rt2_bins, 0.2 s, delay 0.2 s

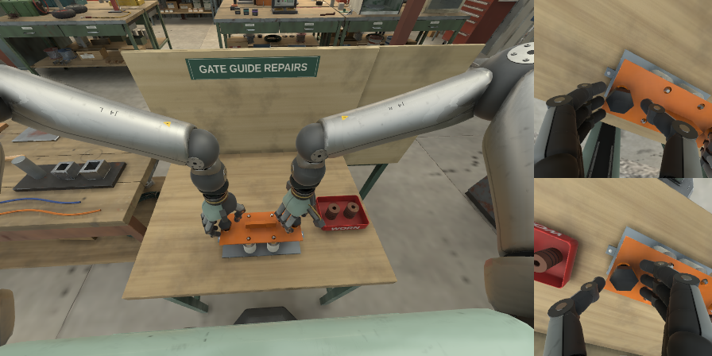R 421 -113 965, 0 1 -100, -48 88 1, 51, tips 0 -35 145, 23 32 147, 0 33 147, -23 32 146. L 418 107 966, 0 0 -100, 36 -93 0, 53, tips 0 35 145, 23 -32 147, 0 -35 147, -23 -33 147. Base. Camera 132 -5 1522, 64 -4 -77, -6 -100 0

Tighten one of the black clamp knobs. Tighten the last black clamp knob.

0 128 129 128 128 128 212 154 128 128 128 128 128 128 128 128 128 128 128 128 129 129 128 128 128 211 154 128 128 128 128 128 128 128 128 128 128 128 128 128 128 128
